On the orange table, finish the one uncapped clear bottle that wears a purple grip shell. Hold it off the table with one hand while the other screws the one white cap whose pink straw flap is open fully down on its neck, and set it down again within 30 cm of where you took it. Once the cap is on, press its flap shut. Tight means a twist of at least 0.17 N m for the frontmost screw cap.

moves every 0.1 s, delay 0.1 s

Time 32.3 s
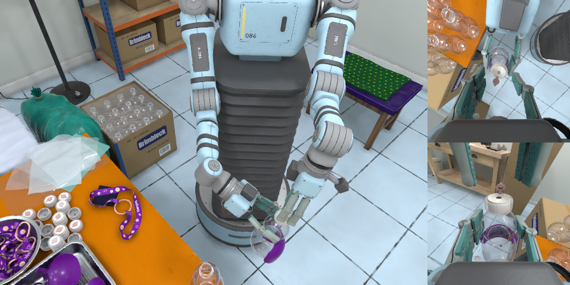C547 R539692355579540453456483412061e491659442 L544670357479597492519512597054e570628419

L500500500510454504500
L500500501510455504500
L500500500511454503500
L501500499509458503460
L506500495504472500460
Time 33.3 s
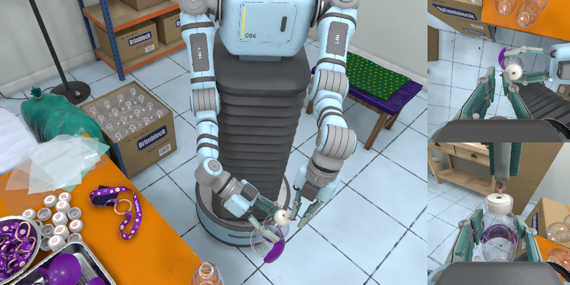C547 R539692355579540453456483412061e491659442 L551671351488598485420499560014e571626417

L502513496498500498500
L499512498
L497507500
L497500502500500501500
L497496503
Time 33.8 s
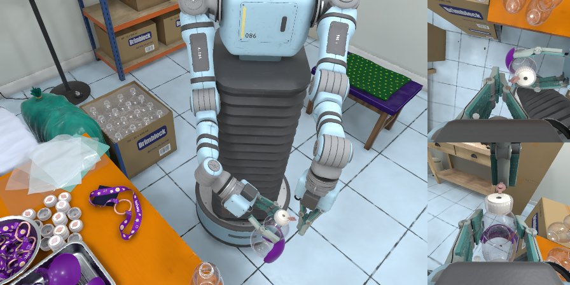C547 R539692355579540453456483412061e491659442 L552677349492598482420504559000e571626418

L497493504501501501500
L497492505501501501500
L497492504501500502500
L496493505502500502500
L495493506502501502500
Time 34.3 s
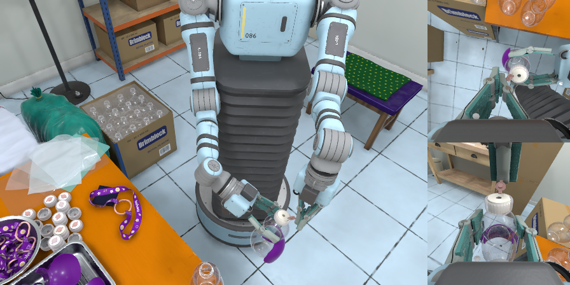C547 R539692355579540453456483412061e491659442 L551674351489598484420501560000e570627418

L494495507502501502500
L493497507502501503500
L491499506502500503500
L491502507503500503500
L491504507503501503500
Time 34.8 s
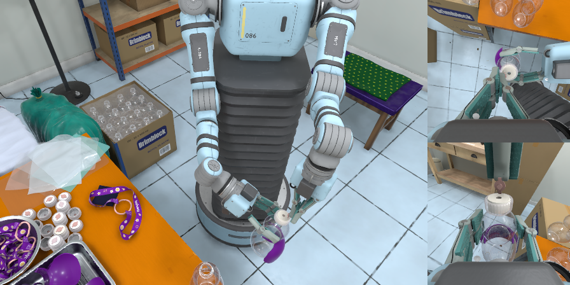C547 R539692355579540453456483412061e491659442 L547671354485598487421496561000e570628419

L491504506502501503500
L492504505
L494505504
L496506502
L497505501
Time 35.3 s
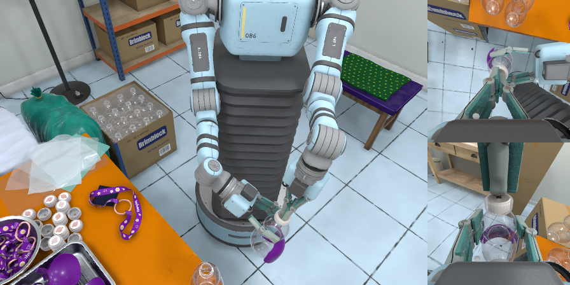C547 R539692355579540453456483412061e491659442 L543674357481598490421491561000e568630420

L499506500
L499507499
L499506499
hold
hold
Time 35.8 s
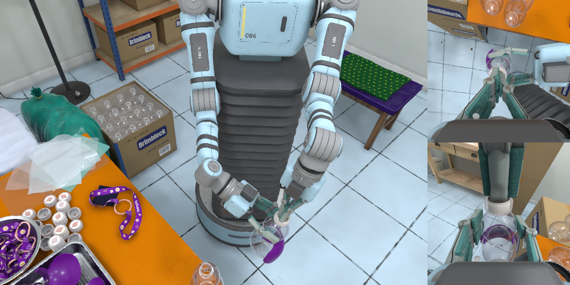C547 R539692355578540453456483412062e491659442 L542676357481598490421491561000e568630420

L504493501
L508484501499500500510
L517480501495499499512
R498500501500501500500 L526481502490498498526
R490500502499505500500 L531487504487497497500
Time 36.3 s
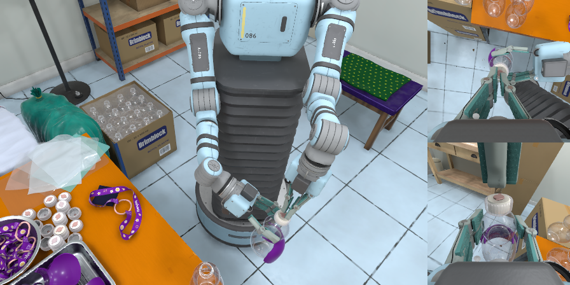C547 R539692355579540453456483412061e491659442 L546670357481597487421493561011e569633421

R479499504499509499500 L534492505485496497526
R468498507499514498500 L534495505484496497500
R460497509498517497500 L533495505484497496520
R457498509498518497500 L531495505485497496500
R456498509498519497500 L529495504486497497511
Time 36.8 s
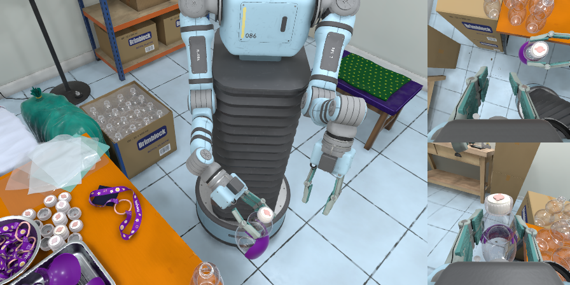C547 R526691358569538438439483422061e487667454 L563665359487590459418513555049e573650430

R457498508498519498500 L523497502490497497500
R456498508498519498500 L516498501493498498500
R455498508498519498500 L509499501496499499500
R455499509498519498500
R455499509498520498500
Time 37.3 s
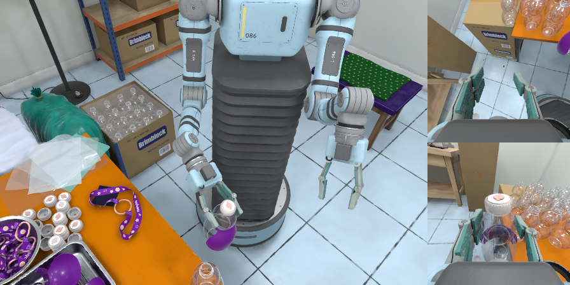C547 R503689362545533417416484448061e479674470 L573663361492582443416525549060e579658437

R454499509498520498500
R454499509498520498500
R454500510498520498500
R454501510498520498500
R454501510498520498500
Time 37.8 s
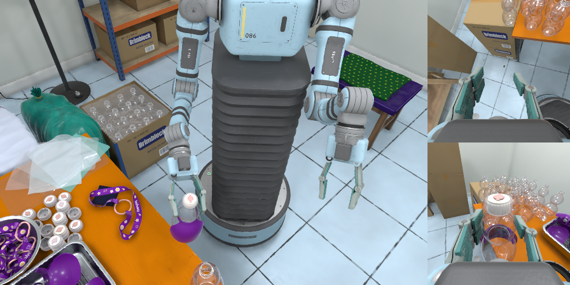C547 R478689368516530406403487480061e472676482 L573663361492582443416525549060e579658437

R453501509498520499500
R453502510498520499500
R453503510498521498500
R452502510498521498500
R453503511499521498500
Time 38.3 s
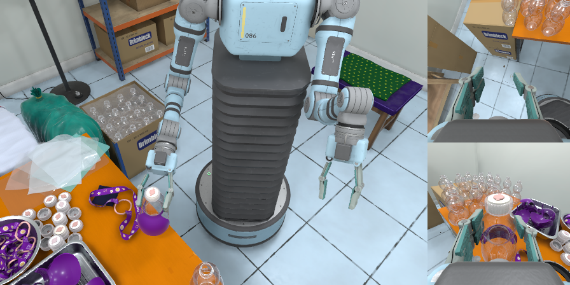C547 R453690373484527405401491514061e464674488 L573663361492582443416525549060e579658437

R452503512499521498500
R451503512499521499500
R451503511499521499500
R452503511498521498500
R454504512498520498500
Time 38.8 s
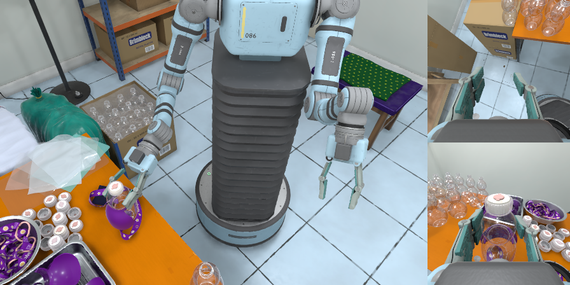C547 R428691379453526416412496548061e458672487 L573663361492582443416525548060e579658437

R459510511499519499500
R467517509499517499500
R482522506500512499500
R494522502500507499500
R500514501
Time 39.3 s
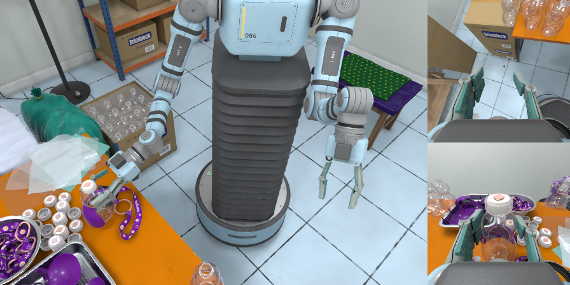C547 R409698383431525432430500571061e457672480 L573663361492582443416525548060e579658437

hold
hold
R499500500
hold
hold
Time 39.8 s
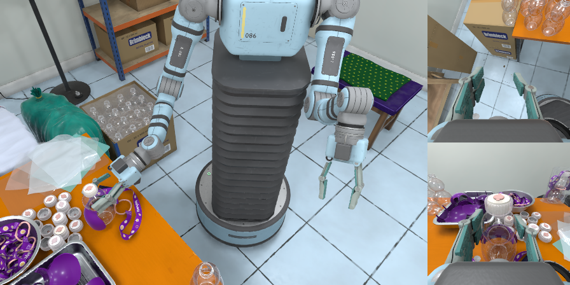C547 R409702383429526434432500573061e459672479 L573663361492582443416525548060e579658437

hold
R500500500
R501503500
R501505500
R501505500
R500506501
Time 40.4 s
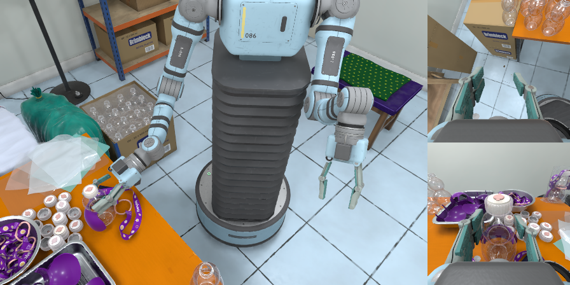C547 R409703383429525434432500573061e459672478 L573663361492582443416525548060e579658437

R500506501
R500506500
R500500500
hold
hold
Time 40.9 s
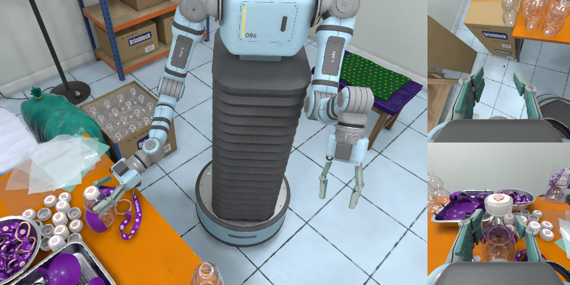C547 R409705383429525434432500573061e460672477 L573663361492582443416525548060e579658437

hold
hold
hold
R500500500501500500523
hold
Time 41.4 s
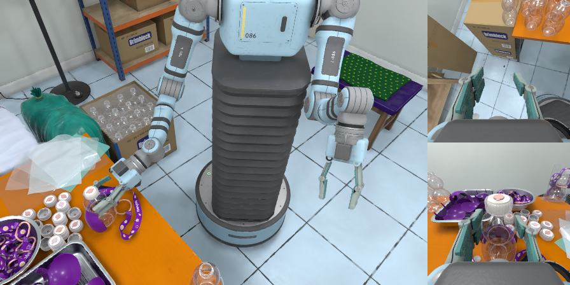C547 R409705383429525434432500573061e460672478 L573663361492582443416525548060e579658437

R500500500500501500500
hold
R501499500500500500512
R505498504
R511496511
